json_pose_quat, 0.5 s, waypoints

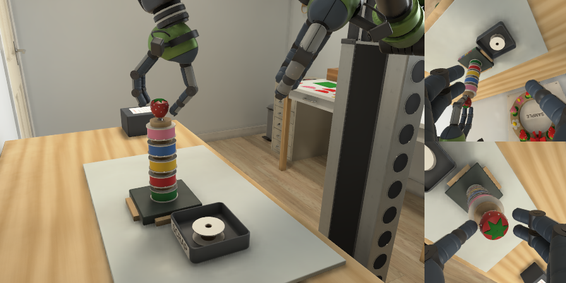R 631 129 232, 23 -16 -96, 80 -53 28, 44, tips 0 -31 145, 12 29 146, -12 30 146. L 502 352 299, 33 -29 -90, 65 76 0, 76, tips 0 47 145, 12 -46 147, -12 -46 147. Base. Camera 808 758 388, -39 -85 -34, -91 42 0
{"right": {"position": [0.631, 0.129, 0.232], "rotation": [0.126, 0.873, 0.466, 0.065], "gripper": 0.044, "thumb": [0.000, -0.031, 0.145], "index": [0.012, 0.029, 0.146], "middle": [-0.012, 0.030, 0.146]}, "left": {"position": [0.502, 0.352, 0.299], "rotation": [0.210, 0.340, 0.913, -0.078], "gripper": 0.076, "thumb": [0.000, 0.047, 0.145], "index": [0.012, -0.046, 0.147], "middle": [-0.012, -0.046, 0.147]}, "base": [0.000, 0.000, 0.000]}

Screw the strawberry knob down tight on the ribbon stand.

{"right": {"position": [0.630, 0.129, 0.232], "rotation": [0.058, 0.417, 0.898, 0.124], "thumb": [0.000, -0.032, 0.145], "middle": [-0.012, 0.029, 0.146]}}
